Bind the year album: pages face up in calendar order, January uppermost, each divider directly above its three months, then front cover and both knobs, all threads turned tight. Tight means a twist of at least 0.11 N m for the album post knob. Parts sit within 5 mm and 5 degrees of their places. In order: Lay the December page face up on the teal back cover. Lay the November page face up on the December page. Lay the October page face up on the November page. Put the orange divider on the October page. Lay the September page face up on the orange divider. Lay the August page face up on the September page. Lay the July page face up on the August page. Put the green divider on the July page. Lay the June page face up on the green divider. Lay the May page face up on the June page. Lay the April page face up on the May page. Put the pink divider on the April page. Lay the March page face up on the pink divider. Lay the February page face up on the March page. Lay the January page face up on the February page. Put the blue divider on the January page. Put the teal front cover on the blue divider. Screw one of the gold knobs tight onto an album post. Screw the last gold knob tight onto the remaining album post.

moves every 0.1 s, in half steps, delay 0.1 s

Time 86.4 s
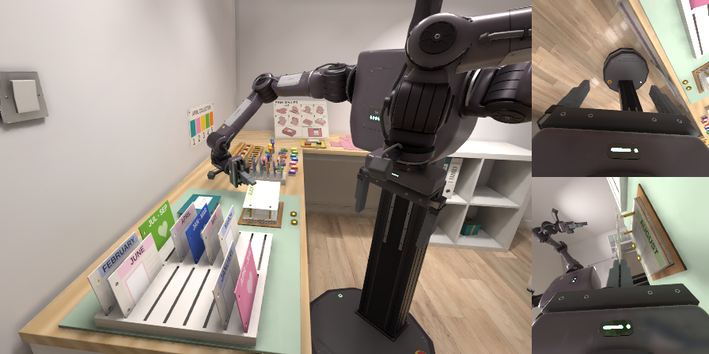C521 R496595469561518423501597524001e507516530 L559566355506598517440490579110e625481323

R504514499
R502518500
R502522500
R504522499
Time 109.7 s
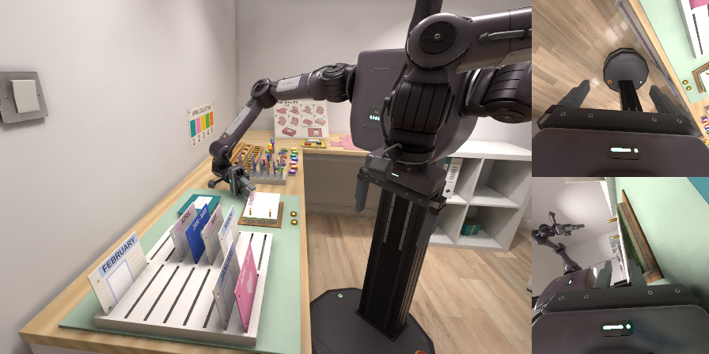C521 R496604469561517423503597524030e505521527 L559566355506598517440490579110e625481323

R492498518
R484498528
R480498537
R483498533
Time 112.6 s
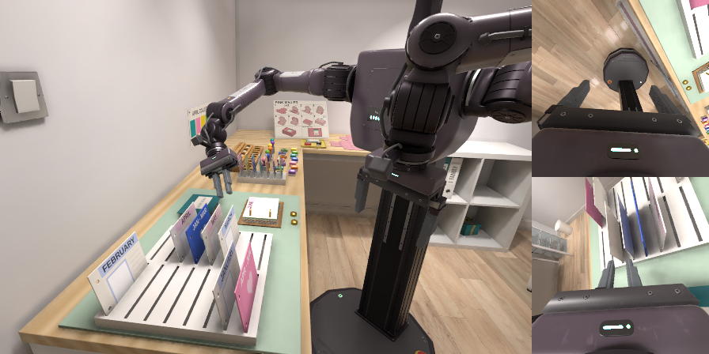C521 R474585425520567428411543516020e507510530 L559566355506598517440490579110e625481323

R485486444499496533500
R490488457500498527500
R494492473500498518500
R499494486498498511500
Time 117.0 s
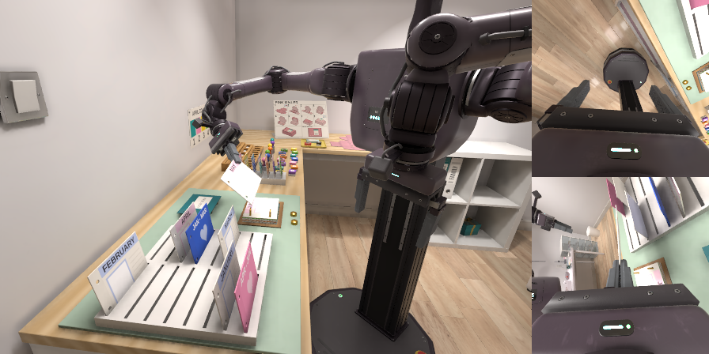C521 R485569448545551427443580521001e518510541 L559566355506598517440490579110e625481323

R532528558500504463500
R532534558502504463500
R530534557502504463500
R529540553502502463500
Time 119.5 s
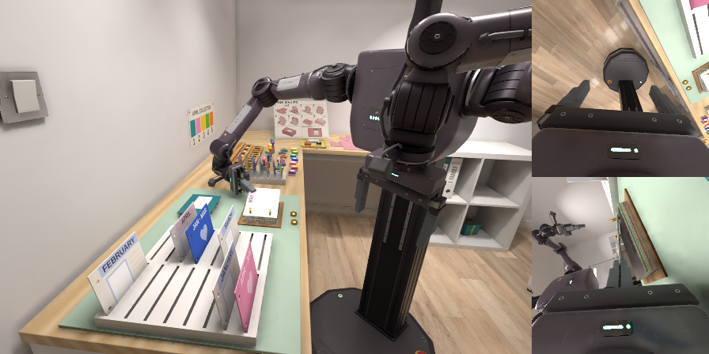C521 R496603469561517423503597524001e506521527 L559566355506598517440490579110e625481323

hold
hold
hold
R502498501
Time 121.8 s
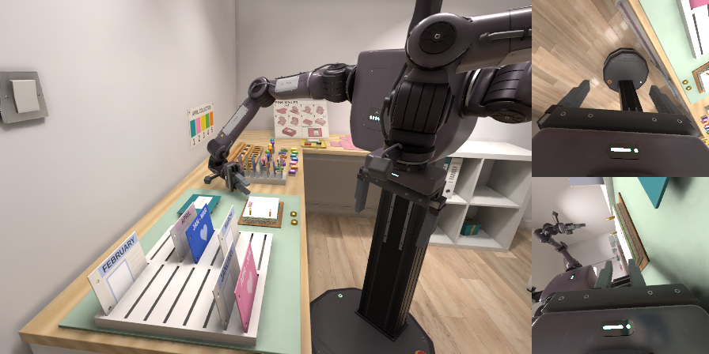C521 R490603478561518423501597523028e503519524 L559566355506598517440490579110e625481323

R483480461500498525500
R476474448499496533500
R470472443498496537500
R468472442498496537500
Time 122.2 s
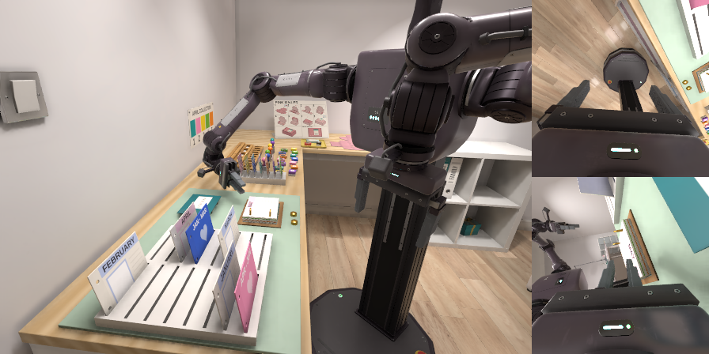C521 R484598467557531424479595523020e505514527 L559566355506598517440490579110e625481323

R468472442500496537500
R468472442500496537500
R470474441498496537500
R468476442498496537500
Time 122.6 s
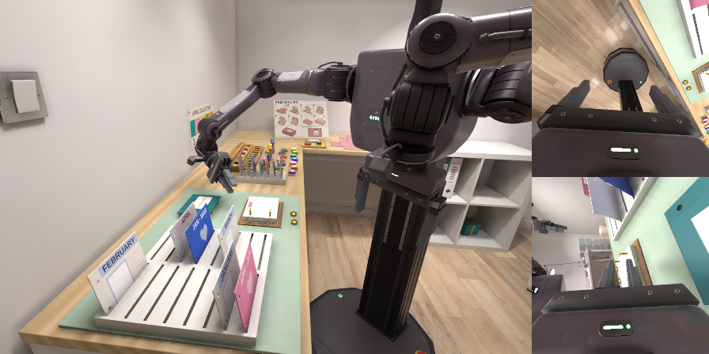C521 R476593454549546426452585521020e506511529 L559566355506598517440490579110e625481323

R468476440498496537500
R468478440498496537500
R468480442500496537500
R468482442500496537500
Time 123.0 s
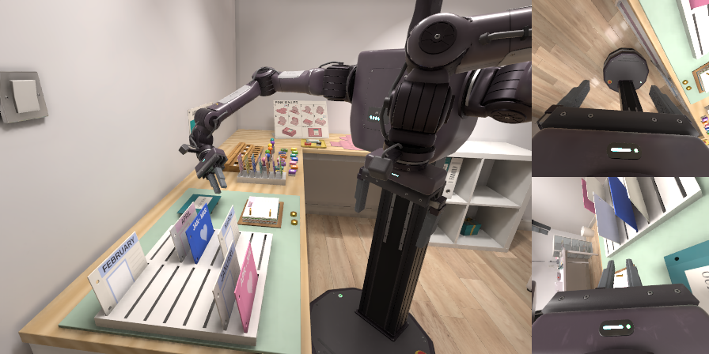C521 R468589442537558427430568519020e505510528 L559566355506598517440490579110e625481323

R466484440498496537500
R466486440498496537500
R466484440499496539500
R468486442498496537500
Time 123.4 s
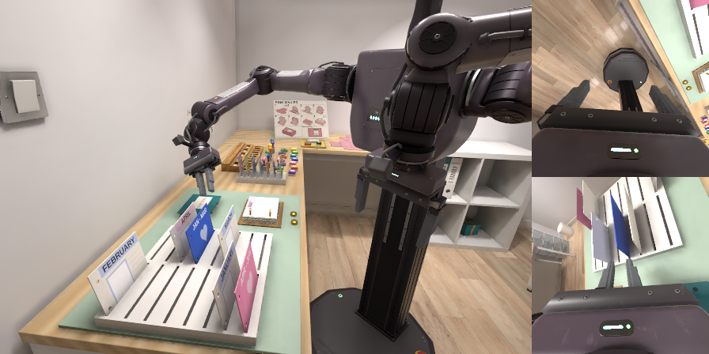C521 R460586428521566428412546516020e503509525 L559566355506598517440490579110e625481323

R469486444498496535500
R471486447499496533500
R478488460500498527500e486488476
R485492473500498518500
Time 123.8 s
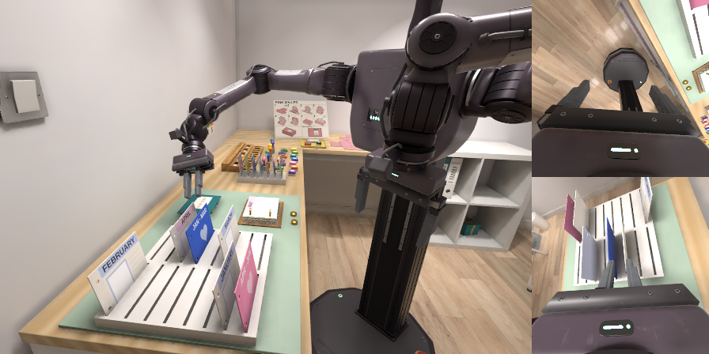C521 R453583417507569428404523513020e499507520 L559566355506598517440490579110e625481323

R493494485500500510500
R499496494499500504500
hold
hold
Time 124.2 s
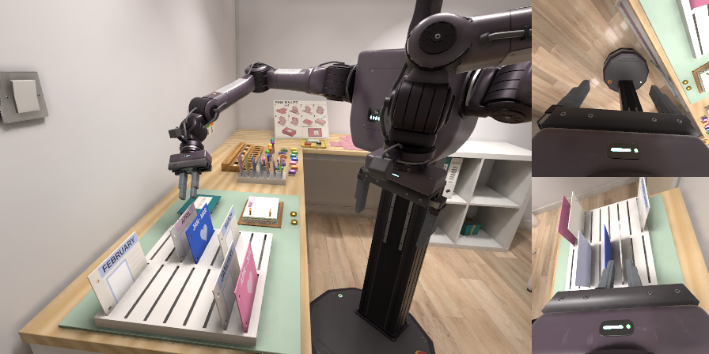C521 R452583415504569428403519512020e499507519 L559566355506598517440490579110e625481323

R502498500
R502500500
R504508499
R506518501
R510532500
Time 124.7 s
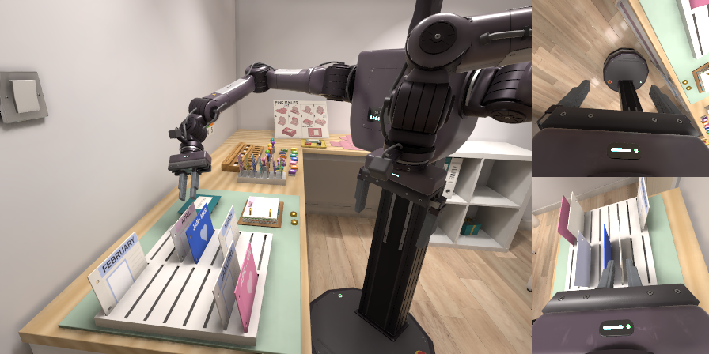C521 R452584415504569428403519512020e499507518 L559566355506598517440490579110e625481323

R510540500500502502500
R508536500
R508524498
R506510499
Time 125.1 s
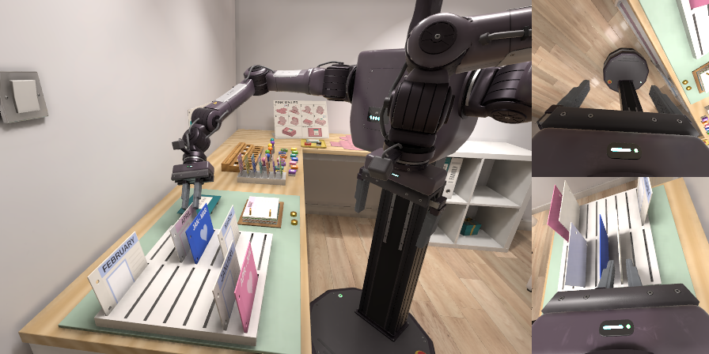C521 R453592415503570428403518513020e498510517 L559566355506598517440490579110e625481323

hold
hold
R502498501500500500480
hold
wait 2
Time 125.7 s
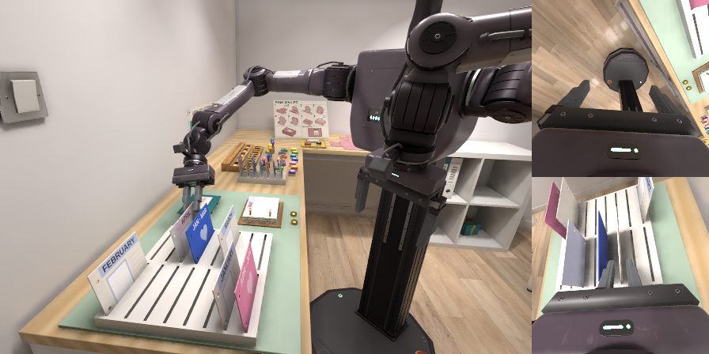C521 R453593415503570428403518513020e498510517 L559566355506598517440490579110e625481323

R504498499
hold
hold
hold
R498480500
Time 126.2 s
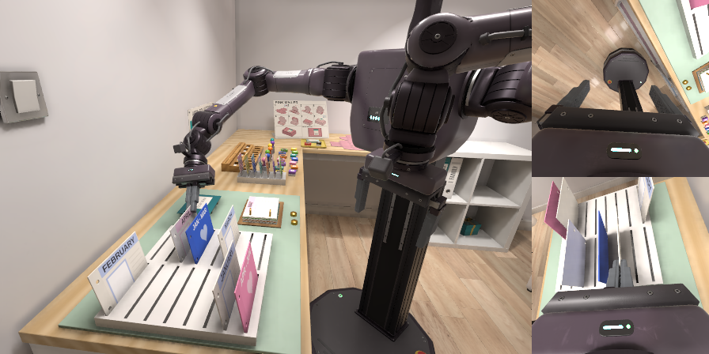C521 R454593415503570428403518513001e498510517 L559566355506598517440490579110e625481323

R494456501
R488426501
R486406501
R484402504
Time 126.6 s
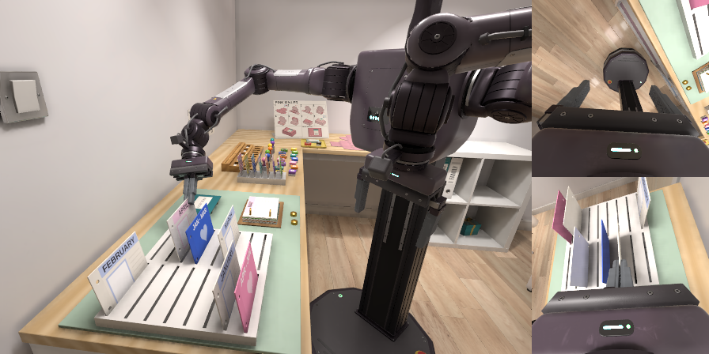C521 R451582415503569428403518513001e499507520 L559566355506598517440490579110e625481323

R489410505
R502430516500500492500
R519452530500502484500
R540470550500504475500
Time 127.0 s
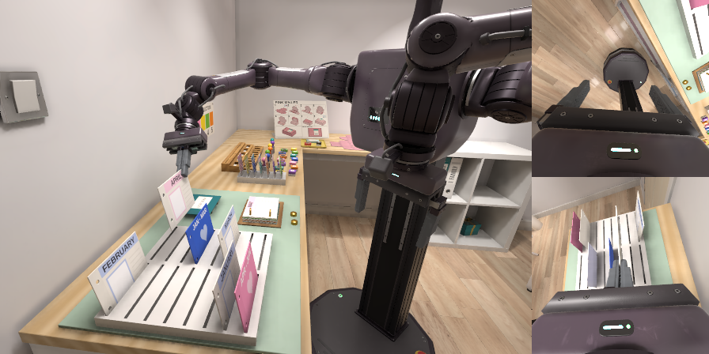C521 R450565418506569428404522514001e501504523 L559566355506598517440490579110e625481323

R558484567501502469500
R567494575500502465500
R569500576502504463500
R571506576502504463500
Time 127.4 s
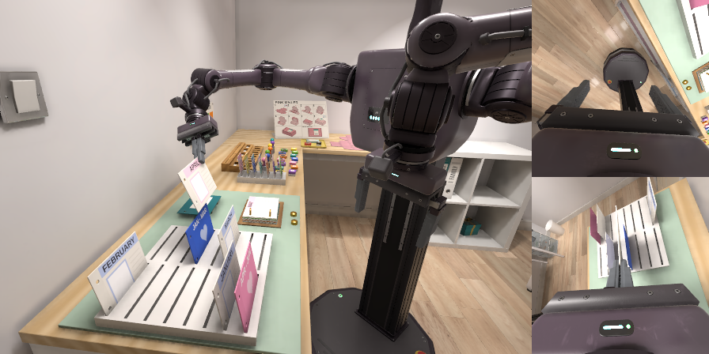C521 R462562432520566428412544516001e510507533 L559566355506598517440490579110e625481323

R571512576501504461500
R569518576501504461500
R569522574500502463500
R567530575500502463500e528518522
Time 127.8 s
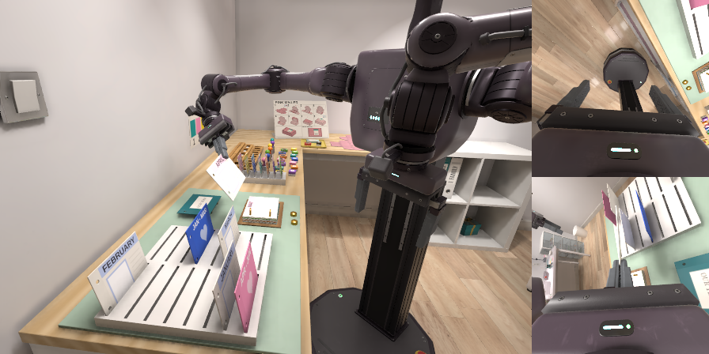C521 R477565449536559427429567520001e519510541 L559566355506598517440490579110e625481323

R564534573502504463500
R558538565502504463500
R552544556502504463500
R540546542502504463500
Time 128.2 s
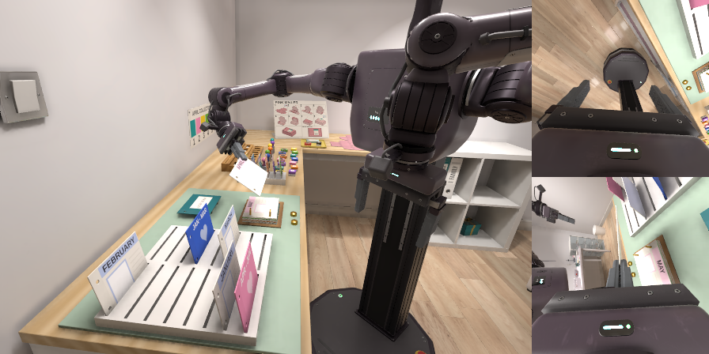C521 R490573464548547426451585521001e524513545 L559566355506598517440490579110e625481323

R529550528502502463500
R518554514500502463500
R509556504500504465500
R504554501502504465500
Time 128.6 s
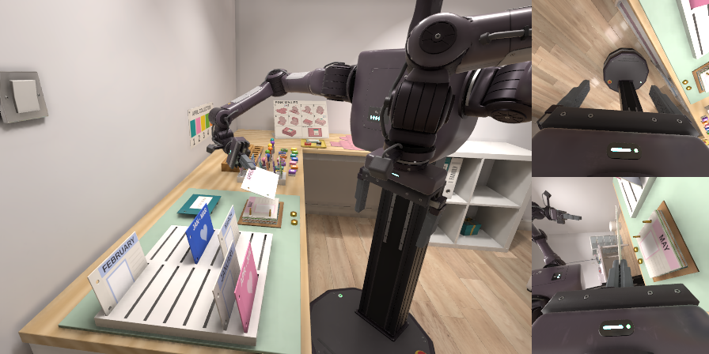C521 R495584469558531424478595522001e514511537 L559566355506598517440490579110e625481323

R504550499501504467500
R504538499500504475500e474524469
R506524501501502485500
R504512501501502494500
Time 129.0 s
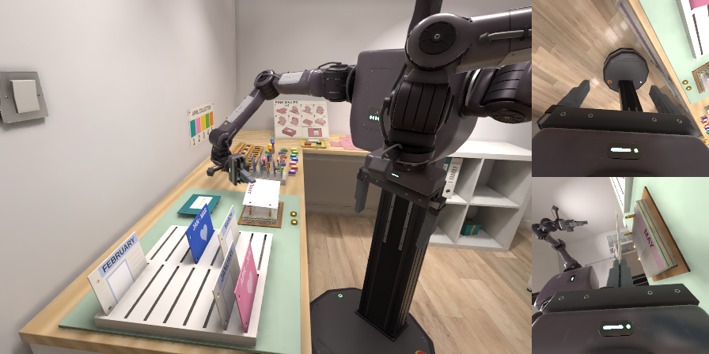C521 R495595469561518423500597523001e507515530 L559566355506598517440490579110e625481323

R502504500501502498500
hold
R502498500500500500500
hold
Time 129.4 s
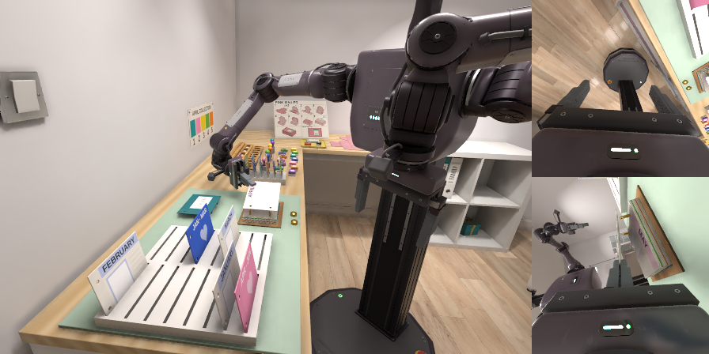C521 R496596469561517423503597523001e507516530 L559566355506598517440490579110e625481323

hold
R502500500
R502504500
R502512500
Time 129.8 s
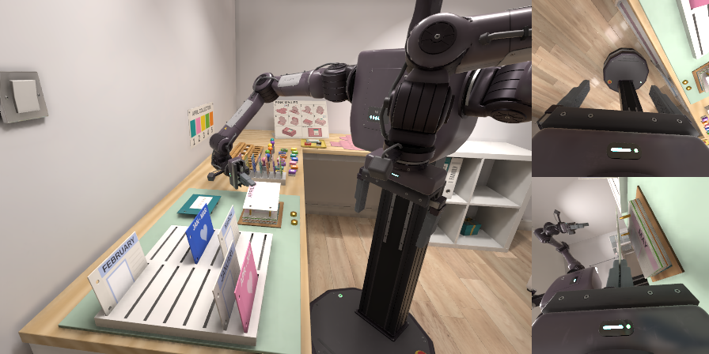C521 R496597469561517423503597523001e507516530 L559566355506598517440490579110e625481323

R502520501
R502524501
R502524500500500500529
R502514500
